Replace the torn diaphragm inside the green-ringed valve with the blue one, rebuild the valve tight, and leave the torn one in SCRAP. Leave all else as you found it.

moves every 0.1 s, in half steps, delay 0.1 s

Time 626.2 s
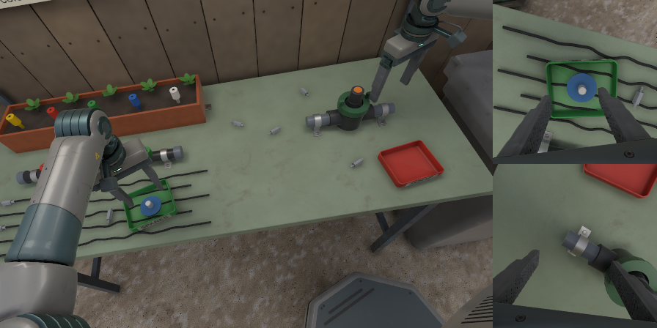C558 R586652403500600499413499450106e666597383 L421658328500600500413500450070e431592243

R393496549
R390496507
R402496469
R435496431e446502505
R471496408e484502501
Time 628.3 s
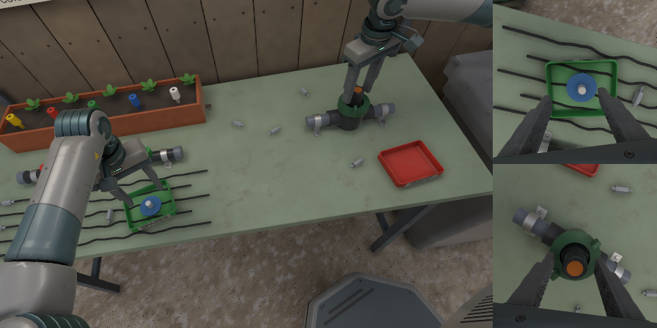C558 R563647392500600500413500450060e647596386 L421658328500600500413500450070e430592243

R503498499500500500464
hold
hold
hold
R501492498 L501502498499500502466
R501482498 L496510498
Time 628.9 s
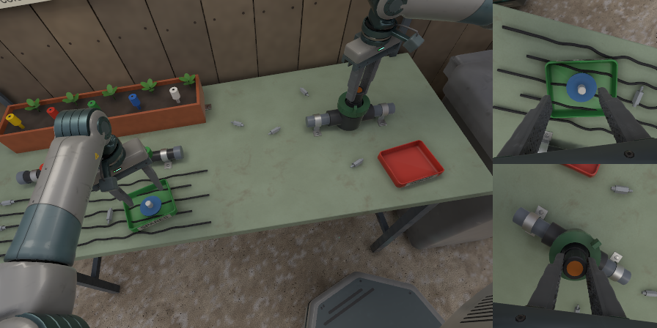C558 R563647392500600500413500450033e647596386 L421658328500600500413500450067e430592243

R501462498e495470502 L490528497
R501442498e498442504 L484548497
R493430488e488438503 L482560496
R479434470e475442501 L488562497
R459446447e455444501 L494548499
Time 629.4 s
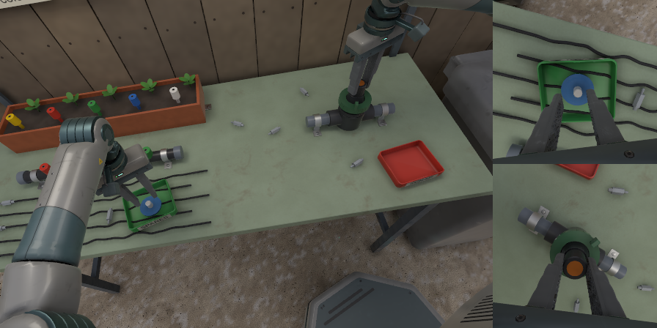C558 R562638391500600500413500450033e645586387 L418666328500600499413499450036e431596244

R440464425e438448499 L498538499
R428476410 L500520500
R421490400
R421508400
R427528407
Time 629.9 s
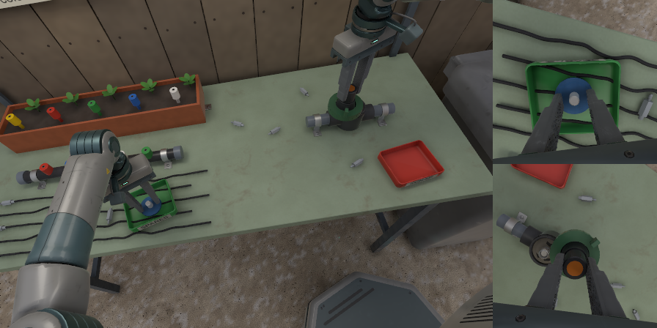C558 R549633375501600500413501450033e630579386 L417673328500600500413499450036e431598244

R438556422
R454584438
R468604456
R482612472
R490602484
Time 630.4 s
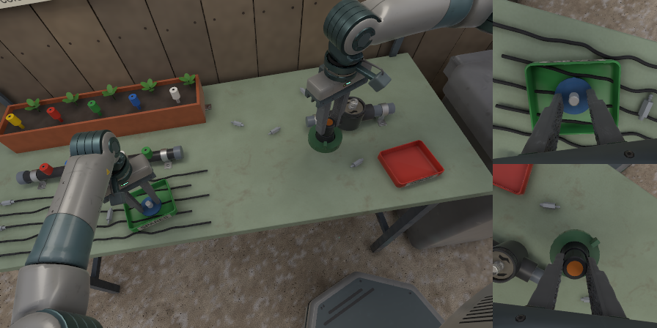C558 R537648361501600500413501450033e618589385 L417673328500600500413499450036e431598244

R497588492e493548497
R500566496e501536498
R503544499
R503524499
hold
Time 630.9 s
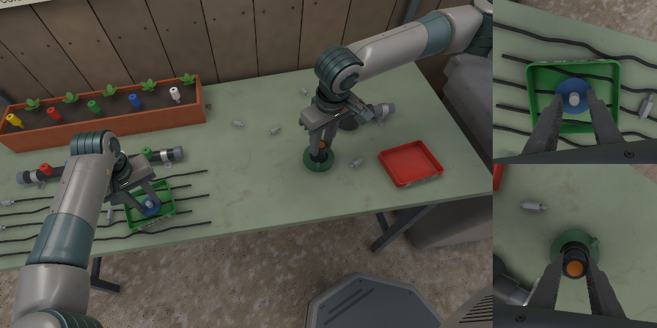C558 R536664359500600500413500450033e617597384 L417673328500600500413499450036e431598244

hold
hold
hold
R503500499500500500515 L503498499500500500475
hold
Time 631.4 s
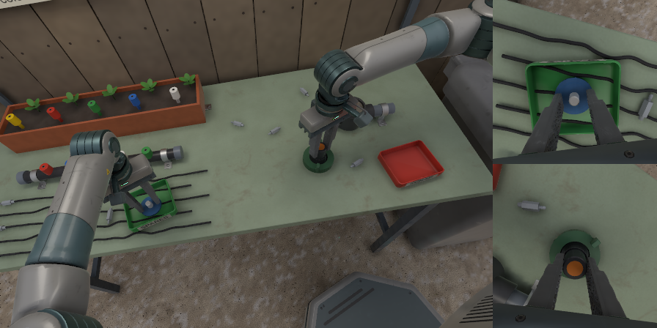C558 R536665359500600500413500450047e617597384 L417673328500600500413500450027e431598244

hold
R503498499
R503490499 L503490499
R503478499 L503478499500500500497
R504452502 L504450500
R508424506 L506418501
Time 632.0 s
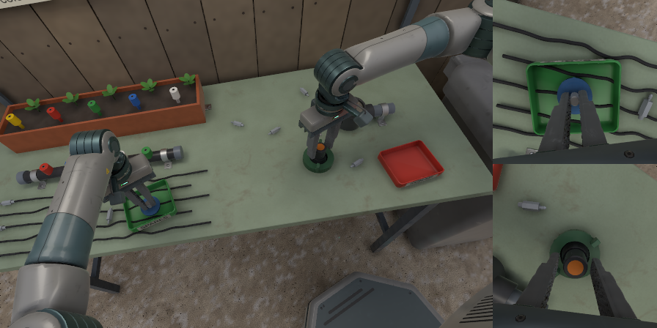C558 R536663359500600500413500450048e617596385 L417671328500600499413500450013e431597244

R521408521 L516392508
R540408541 L531378515
R560428564 L554388530500500500500
R576454587 L580412547
R587478601e596490508 L600442561
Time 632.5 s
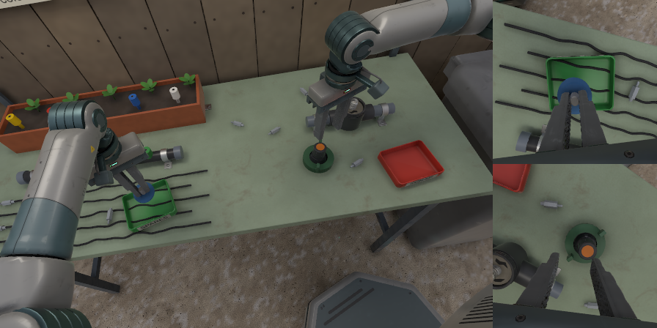C558 R542647367500600500413500450048e627587386 L423650331500600500413500450013e432588248

R591494606e598494504 L612470567
R588506599 L619486572
R578520588 L621496571e534498587
R559534568 L622498574e539498590
R537548542 L622500574e545496592
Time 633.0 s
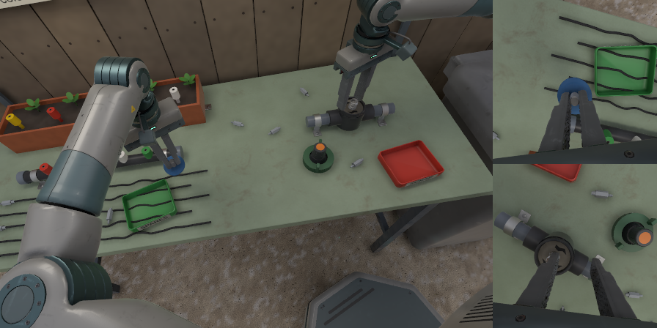C558 R560647388500600499413500450048e646587387 L446645346500600500414499450013e437586264

R519552520 L619500572
R508544506 L615498570
R504528502 L605498563
L590500552
L568502539
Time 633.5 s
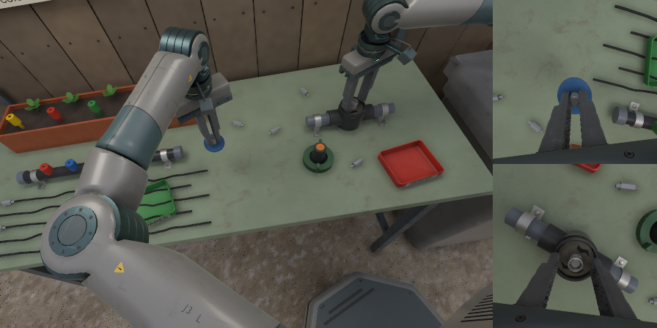C558 R563656392500600500413500450048e648592387 L470645361500600499413499450013e447586281

L545504526
L526504515
L513502504
hold
R500498496
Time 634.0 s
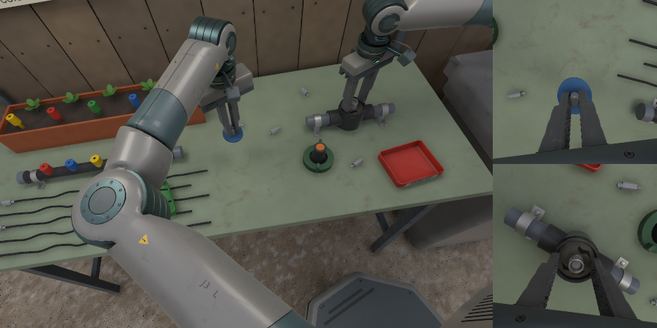C558 R563657392500600500413500450048e648592387 L478646366500600499413499450013e451586286

L501498498
hold
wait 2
R499498497 L499498497
hold
L497498496
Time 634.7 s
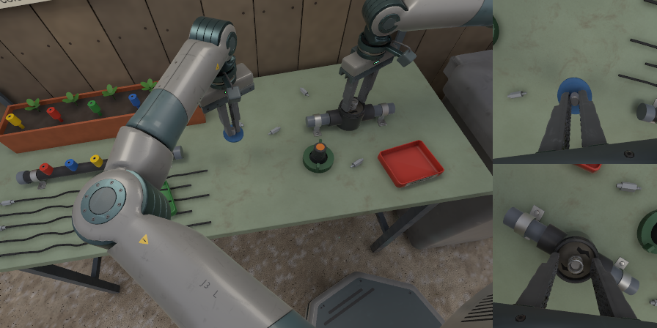C558 R563657392500600500413500450048e648592387 L478646366500600500413500450013e451587286

hold
hold
hold
R499498497500500500470
hold
